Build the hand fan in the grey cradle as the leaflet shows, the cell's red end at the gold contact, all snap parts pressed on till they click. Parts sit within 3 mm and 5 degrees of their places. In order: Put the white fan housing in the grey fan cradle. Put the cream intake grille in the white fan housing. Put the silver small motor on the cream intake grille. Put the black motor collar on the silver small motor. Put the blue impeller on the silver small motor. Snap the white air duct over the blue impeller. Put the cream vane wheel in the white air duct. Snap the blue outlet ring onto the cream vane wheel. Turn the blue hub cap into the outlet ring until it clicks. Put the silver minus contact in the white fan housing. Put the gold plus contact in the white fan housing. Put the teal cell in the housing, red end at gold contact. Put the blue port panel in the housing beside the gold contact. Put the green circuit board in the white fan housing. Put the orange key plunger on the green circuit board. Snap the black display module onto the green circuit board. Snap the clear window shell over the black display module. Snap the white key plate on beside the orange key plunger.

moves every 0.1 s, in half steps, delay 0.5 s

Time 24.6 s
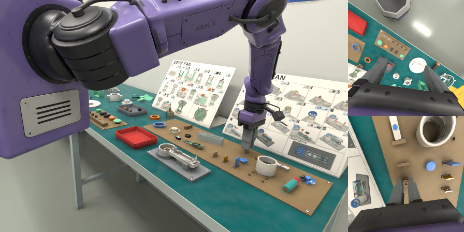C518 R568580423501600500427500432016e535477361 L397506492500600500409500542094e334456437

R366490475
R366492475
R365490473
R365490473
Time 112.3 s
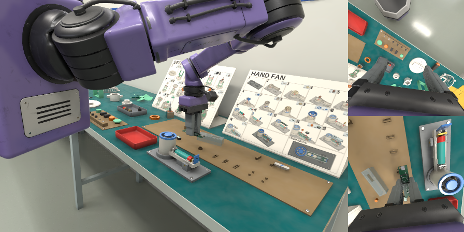C518 R519567420506600495427501432020e540482345 L397506492500600500409500542094e334455437

R485524448
R491558471
R495574489
R498580499
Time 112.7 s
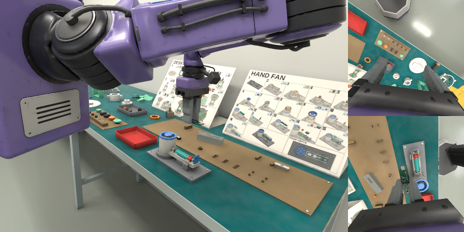C518 R515551404502600499427501432020e541489324 L397506492500600500409500542094e334455437

R498572499
R500560500
R500542500
hold
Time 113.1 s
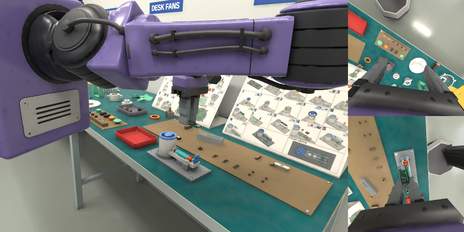C518 R512555396500600500427500432020e541499317 L397506492500600500409500542094e334455437

hold
hold
hold
R500506500
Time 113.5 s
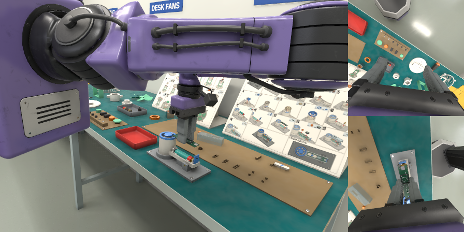C518 R512569396500600500427500432020e541499319 L397506492500600500409500542094e334455437

R500512500
R500518500
R500518500
R500514500
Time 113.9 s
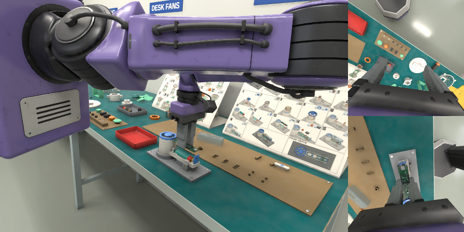C518 R512570396500600500427500432020e541499319 L397506492500600500409500542094e334455437

R500510500
R500506500
R500504500
R500506500
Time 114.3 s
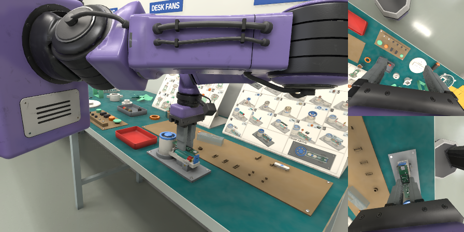C518 R512573396500600500427500432020e541498320 L397506492500600500409500542094e334455437

R500508500
R500510500
R500508500
hold
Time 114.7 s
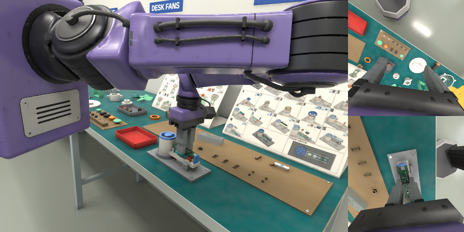C518 R512574396500600500427500432020e542498320 L397506492500600500409500542094e334455437

hold
hold
R500502500500500500510
R500502500500500500508
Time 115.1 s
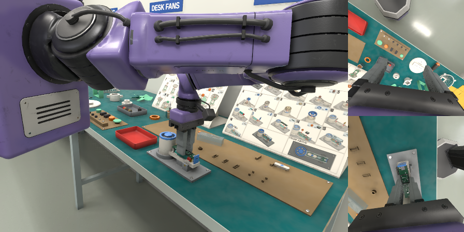C518 R512575396500600500427500432020e542498321 L397506492500600500409500542094e334455437

hold
hold
R500490500
R500476500
R506468516
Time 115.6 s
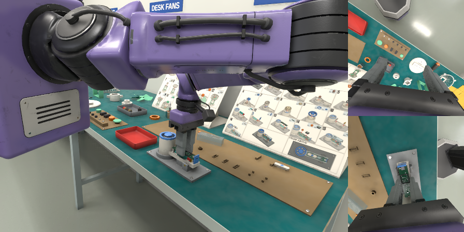C518 R512576396500600500427500432028e542498321 L397506492500600500409500542094e334455437

R515468548
R526480582
R532494608
R533506621499500502497
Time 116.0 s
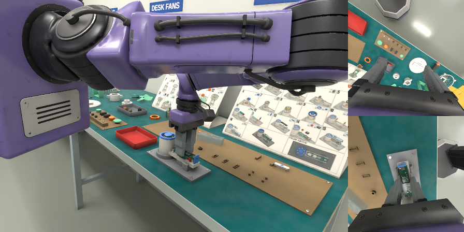C518 R512574396500600500427500432028e542498320 L397506492500600500409500542094e334455437

R533510623502500501500
R533512623
R534512622
R536514623
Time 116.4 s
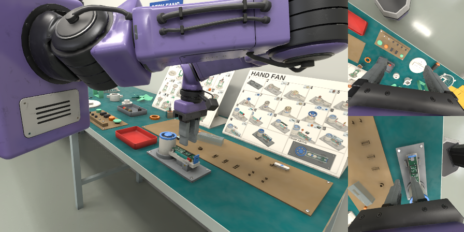C518 R517570410501600499427500432028e542488333 L397506492500600500409500542094e334455437

R536514623
R537514621
R535514617
R529516598
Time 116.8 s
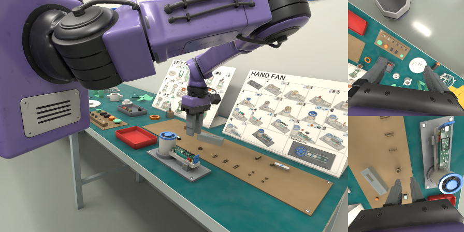C518 R522572430500600499427499432025e539483355 L397506492500600500409500542094e334455437

R521520571
R513518541
hold
R504504505
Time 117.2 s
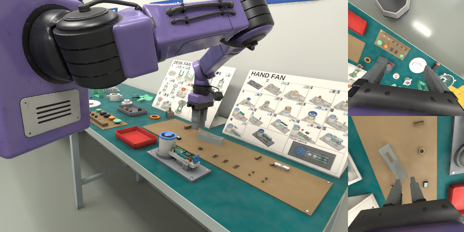C518 R529574451500600499427499432025e532488374 L397506492500600500409500542094e334455437

R502500501
hold
hold
R500508500
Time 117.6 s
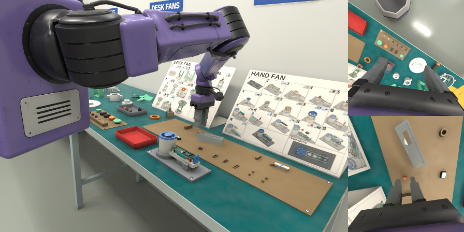C518 R531577461500600500427500432025e527493383 L397506492500600500409500542094e334455437

R501518498
R501528498
R502534501
R502530501
R500522500
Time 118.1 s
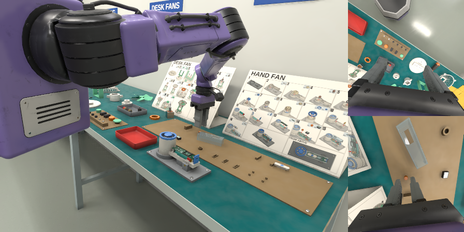C518 R531578461500600500427500432025e527493383 L397506492500600500409500542094e334455437

hold
hold
R500500500
hold
